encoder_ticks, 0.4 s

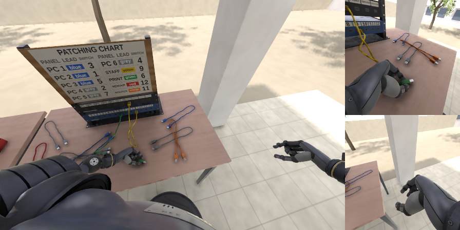R joints -12 41 25 118 73 -69 25, 448 -336 992, 9 64 -77, 99 -14 0, 17, tips 15 25 124, 15 69 126, 6 43 74, -10 40 66, -22 39 60. L joints -49 35 14 116 92 -35 -16, 276 262 813, 3 -70 -72, -100 -3 0, 2, tips 17 -33 124, 16 -57 125, 7 -44 65, -9 -41 57, -21 -40 52. Torso joints 753. Base. Head 18 50. Camera 123 24 1461, 61 20 -76, 31 -95 0
1916,2518,2333,3387,2883,1262,2330,17,15,25,124,15,69,126,6,43,74,-10,40,66,-22,39,60,1492,2442,2204,3370,3096,1648,1864,2,17,-33,124,16,-57,125,7,-44,65,-9,-41,57,-21,-40,52,753,0,0,2048,2255,2615

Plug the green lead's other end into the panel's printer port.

1916,2518,2333,3387,2883,1262,2330,17,15,24,124,15,69,126,6,43,74,-10,40,66,-21,39,60,1476,2469,2233,3411,3080,1645,1927,0,16,-45,120,18,-45,121,7,-45,63,-10,-42,56,-21,-41,51,753,0,0,2048,2255,2615
